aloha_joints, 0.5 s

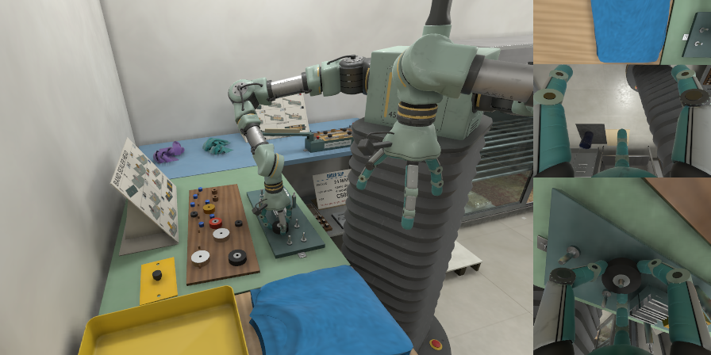R joints 78 57 -123 117 -131 64 -9, 331 -290 35, -8 6 -99, -50 -86 -2, 48, tips 0 -31 146, 28 17 147, -28 16 146. L joints 100 33 -84 113 -119 120 -50, 435 122 360, 0 0 -100, 0 -100 0, 142, tips 0 82 147, 71 -41 147, -71 -41 147. Torso joints 497. Base. Camera 971 299 674, -63 -63 -46, -69 72 -4
[1.737, 0.574, -1.468, 1.966, -2.081, 2.091, -0.870, 1.00, 0.000, 0.082, 0.147, 0.071, -0.041, 0.147, -0.071, -0.041, 0.147, 1.354, 0.992, -2.150, 2.050, -2.290, 1.113, -0.150, 0.34, 0.000, -0.031, 0.146, 0.028, 0.017, 0.147, -0.028, 0.016, 0.146, 0.497, 0.000, 0.000, 0.000]

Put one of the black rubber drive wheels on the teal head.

[1.737, 0.574, -1.468, 1.966, -2.081, 2.091, -0.871, 1.00, 0.000, 0.082, 0.147, 0.071, -0.041, 0.147, -0.071, -0.041, 0.147, 1.426, 0.992, -2.121, 2.037, -2.209, 1.170, -0.187, 0.40, 0.000, -0.036, 0.146, 0.032, 0.019, 0.147, -0.032, 0.019, 0.147, 0.497, 0.000, 0.000, 0.000]
